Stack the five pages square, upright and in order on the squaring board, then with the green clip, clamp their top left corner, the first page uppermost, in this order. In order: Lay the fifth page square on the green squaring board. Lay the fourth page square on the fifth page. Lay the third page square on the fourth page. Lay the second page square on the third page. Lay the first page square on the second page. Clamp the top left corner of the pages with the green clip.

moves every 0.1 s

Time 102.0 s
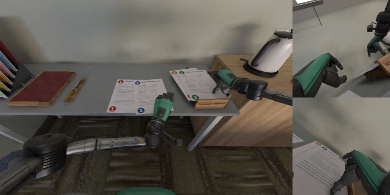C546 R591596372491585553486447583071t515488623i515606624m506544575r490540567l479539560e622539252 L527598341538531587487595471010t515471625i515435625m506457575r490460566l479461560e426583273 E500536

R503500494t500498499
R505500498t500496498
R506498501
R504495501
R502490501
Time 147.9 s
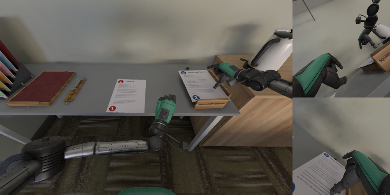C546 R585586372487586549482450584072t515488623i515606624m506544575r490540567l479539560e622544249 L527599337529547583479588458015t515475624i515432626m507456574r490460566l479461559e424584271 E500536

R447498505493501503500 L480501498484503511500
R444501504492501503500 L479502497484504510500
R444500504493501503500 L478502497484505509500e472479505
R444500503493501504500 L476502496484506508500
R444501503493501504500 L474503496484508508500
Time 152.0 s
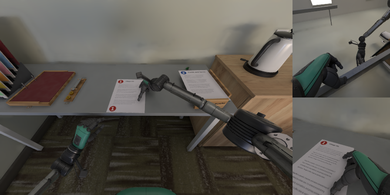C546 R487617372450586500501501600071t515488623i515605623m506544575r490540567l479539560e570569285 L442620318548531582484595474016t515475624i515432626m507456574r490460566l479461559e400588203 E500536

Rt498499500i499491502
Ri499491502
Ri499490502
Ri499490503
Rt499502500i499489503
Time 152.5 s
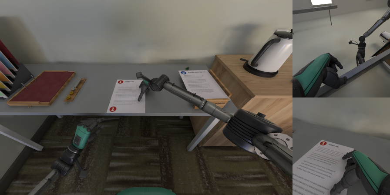C546 R487617372450586500501500600072t514486622i515602625m506544575r490540567l479539560e570569285 L442620318548531582484595474016t515475624i515432626m507456574r490460566l479461559e400588203 E500536

R500505496 L500499501
R500505493
R500505486497500500500t500501500
R500505479e513503494
R500505474t501500501i498493501e515503493
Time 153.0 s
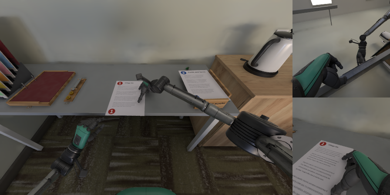C546 R487616367449586500501500600068t514488622i516600626m506544575r490540567l479539560e573571284 L442620318548531582484595474016t515475624i515432626m507456574r490460566l479461559e400588203 E500536

R500505474
R500505481i498494501 L500500501
R500505489
hold
hold
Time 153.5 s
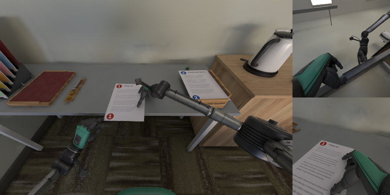C546 R487616360449586500501500600069t515488623i515600625m506544575r490540567l479539560e577572281 L442620318548531582484595474016t515475624i515432626m507456574r490460566l479461559e400588204 E500536

R501505498
hold
hold
hold
R501505498498500499500
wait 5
L507500509t500495500i500505500
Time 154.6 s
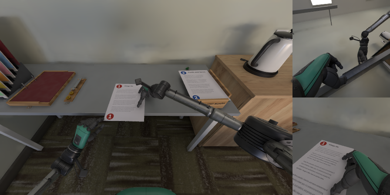C546 R487616360450586500500500600069t515488623i515600625m506544575r490540567l479539560e577572281 L442620319548531582484595473015t515475624i515432626m507456574r490460566l479461559e400588204 E500536

L513501517500499500500t500494500i500506500
L516501522i500506500
L513500520t500496500i501506500
L508500513t500496500i501506500
Ri498494501 L503500505t500496500i501506500
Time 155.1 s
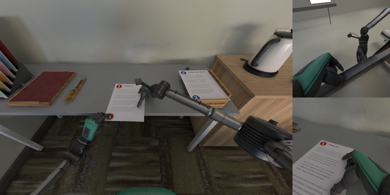C546 R487616360450586500500500600069t515488623i515600625m506544575r490540567l479539560e577572281 L448620327548531582485595474003t515467624i516442626m507456574r490460566l479461559e403593210 E500536

Lt500496500i501506500
Lt499496500i500506500
Lt500495500i500505499
Lt500495500i501505499
Lt500494500i501506499
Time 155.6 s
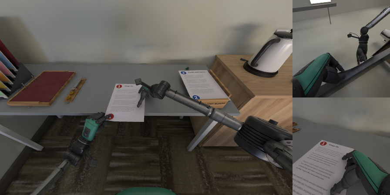C546 R487616360450586500500500600069t515488623i515600625m506544575r490540567l479539560e577572281 L448620327548531582485595473000t515462625i517447626m507456574r490460566l479461559e404593210 E500536

Lt500493499
Lt500493499i500503499
Lt501492498i501507498m500500499r500500499
Lt501489496i502512496m500500497r500500497l500500498
Lt502486494i503516494
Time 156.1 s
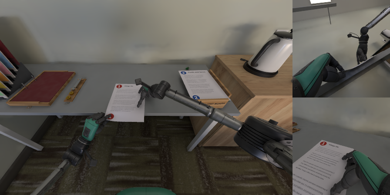C546 R487616360450586500500500600069t515488623i515600625m506544575r490540567l479539560e577572281 L448620327548531582485595473000t515461626i516446626m507456573r490460565l479461559e404593210 E500536

Lt502485494m500500497r500500497l501500497
Ri498493501 Lm500500497r500500497
Lm500500497r500500497l501499498
Lm500500497r500500497l500500498
Lm500500497r500500497l500500498
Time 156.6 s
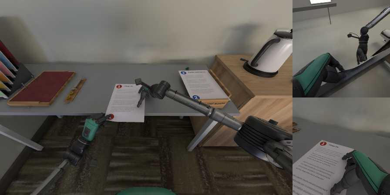C546 R487616360450586500500500600069t515488623i515600625m506544575r490540567l479539560e577572281 L448620327548531582485595474000t516461625i518447626m507456568r490460560l479460555e404593210 E500536

Lm500500497l500500498
R500501499i498493501 Lt500485495m500500497r500499498l500499498
R500493499i498492501 Lt500486495i500513495m500500497r500499498l500499498
R503480498 L499496501499501501500t500486496
R510466497500500500500i500500501 L497489501498502501500i501512496m500499498r499499499l500499499
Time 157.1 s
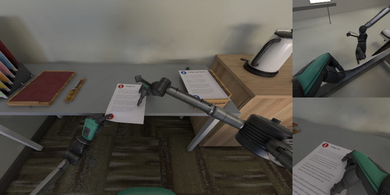C546 R488611359450587499501501600065t515488623i514592626m506544575r490540567l479539560e578571281 L448619327548532582484595473000t515461625i516447626m507456563r490459557l478459552e403592210 E500536

R520462493502501500500i501510499 L493480503497504503500t501487496l500499499
R533466488505501499500i501511498 L490471506494507505500r500498499
R542472485506501499500i501508498e542487481 L489463508491510507500
R547476483507501498500e545486476 L489459509489512508500
R549479482507501497500e544485472 L491459512489511508500
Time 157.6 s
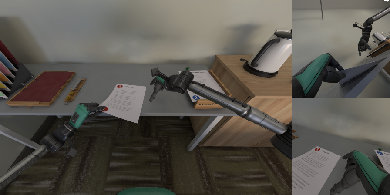C546 R504597354452587508503492600071t515488623i515604624m506544575r490540567l479539560e595565275 L443605330555546570472589464000t515462626i516448626m507455562r490458556l478458551e386578215 E500536

R550481481507501497500e542484469 L495460516490508507500i502511496
R550481482507501497500e540480466 L501460522492502506500
R551483482507500496500e537477463 L509460529494496505500
R551483482508499495500e534473460 L514460534495492504500t501485496i502511496
R551485482507499494500 L517460536495489503500
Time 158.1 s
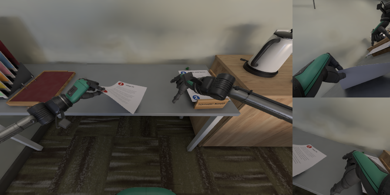C546 R532587345459588522502477597071t515488623i515604624m506544575r490540567l479539560e616554257 L445584345549561562463579451000t515462626i517448626m507455562r490457556l478458551e376561228 E500536

R550487482506499493500 L517461537495488503500
R550489482506499493500 L518462537496489503500
R550490482506498493500 L518462538496489503500e508492542
R550491482505497492500 L518462538496489503500i502512496e514496544
R551492482505497492500 L520461534495490504500e518498544
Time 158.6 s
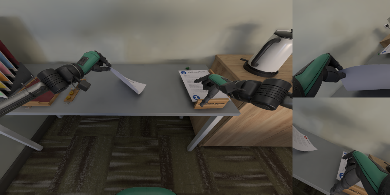C546 R556582337468590530497468595071t515488623i515604624m506544575r490540567l479539560e626536234 L452566362534568565470573439000t515462626i517448626m507455562r490457556l478458551e379556248 E500536

R552494483505498492500 L521457528496491503500i501512496e520496542
R553497485505498492500 L523455520497493503500
R554500489506498493500 L525451513498495502500
R555502492507498493500 L525450507498497501500
R555504494507499494500 L526449504498498501500
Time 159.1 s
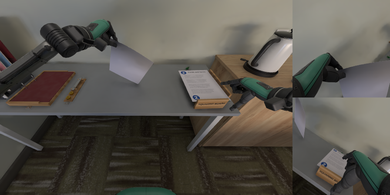C546 R584580331479590539488459590071t515488623i515604624m506544575r490540567l479539560e626519216 L462543372524573564475568432000t515462626i516447626m507455562r490457556l478458551e389552267 E500536

R555504494507499494500 L525449504498498501500
R555505494508499494500 L525449504498498501500e524476530
R552504495508499494500 L527453503498498501500
R543504496506500495500 L533461502499500501500
R531502497504500497500 L540473502500502500500
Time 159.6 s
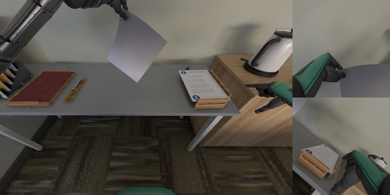C546 R611582329487586550482449584071t515488623i515604624m506544575r490540567l479539560e624517210 L476519374521576562476565428000t515462626i516447626m507455562r490457556l478458551e402541282 E500536

R516501498502500498500 L547486502500503500500
R506500499501500499500 L552494502501504500500
L554498501501505499500e534494516
L555498500502506499500e534494513
L555498500502506499500e536494512
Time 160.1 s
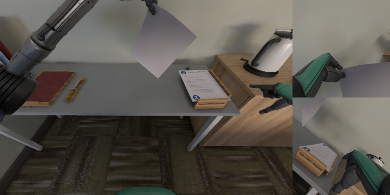C546 R615583328489585552481447583071t515488623i515604624m506544575r490540567l479539560e624518209 L506515375527575561470566432000t514462626i516447626m507455562r490457556l478458551e419537292 E500536

L556498500502506499500e540494511
L555500501501505499500e538491508
L555499500501506499500e538487506
R500500500 L555498500501506499500e540488504
L555498500501506499500e544490502
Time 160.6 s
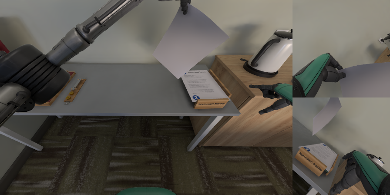C546 R615583328489585552482447583071t515488623i515604624m506544575r490540567l479539560e624517210 L535514376534574558464568436000t514462626i516447626m507455562r490457556l478458551e439532296 E500536

L555499501501505499500e543488498
L554500501502505499500e539478495
L551503502502505499500e537473492
L545505503501504499500e537474489
L540507504501503499500e540480487
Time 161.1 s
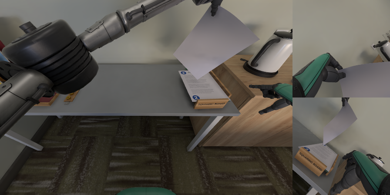C546 R615583328489585552482447583071t515488623i515604624m506544575r490540567l479539560e624518210 L559515378539572557459569440000t514462626i516447626m507455562r490457556l478458551e461522293 E500536

L533507505501502499500e537487485
L524506505501502499500e530491486
L515503504e523496489
L506500502e512497494
hold
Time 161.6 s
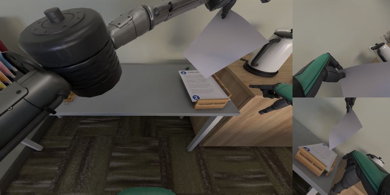C546 R615583328489585552482447583071t515488623i515604624m506544575r490540567l479539560e624518210 L570518379541571557458570442000t514462626i516447626m507455562r490457556l478458551e475517287 E500536

hold
L499500500
hold
hold
hold
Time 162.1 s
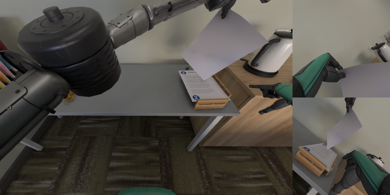C546 R615583328489585552482447583071t515488623i515604624m506544575r490540567l479539560e624518210 L570518380541571557459570442000t514462626i516447626m507455562r490457556l478458551e474517287 E500536

hold
hold
hold
hold
hold
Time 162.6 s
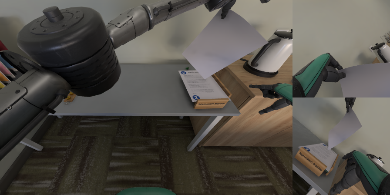C546 R615583328489585552482447583071t515488623i515604624m506544575r490540567l479539560e624518210 L570518380541571557459570442000t514462626i516447626m507455562r490457556l478458551e474517287 E500536

hold
hold
hold
hold
hold
hold
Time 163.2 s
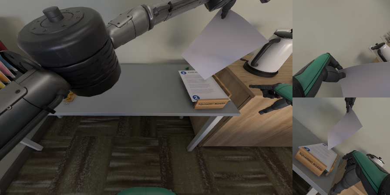C546 R615583328489585552482447583071t515488623i515604624m506544575r490540567l479539560e624518210 L570518380541571557459570442000t514462626i516447626m507455562r490457556l478458551e474517287 E500536

hold
hold
hold
hold
hold
hold
